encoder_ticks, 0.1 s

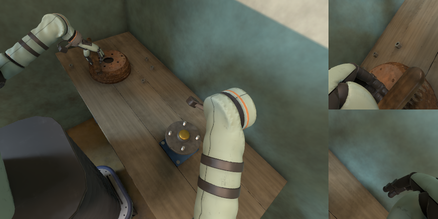R joints 41 35 -22 106 64 -111 73, 540 -201 224, 0 0 -100, 100 0 0, 81, tips 13 -10 103, 18 89 104, 3 90 105. L joints 0 29 19 108 75 -93 2, 403 404 99, 0 -1 -100, -95 33 0, 23, tips 14 -21 104, 16 -57 105, 4 -56 105. Torso joints 298. Base. Camera 234 -257 632, 41 40 -82, 78 -61 10
2509,2445,1802,3250,2773,780,2884,81,13,-10,103,18,89,104,3,90,105,2052,2381,2270,3273,2905,994,2074,23,14,-21,104,16,-57,105,4,-56,105,298,0,0,2048

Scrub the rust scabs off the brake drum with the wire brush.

2512,2443,1800,3244,2771,781,2883,81,13,-10,103,18,89,104,3,90,105,2082,2408,2294,3181,2933,1012,2006,8,18,-60,84,17,-31,94,4,-43,99,298,0,0,2048
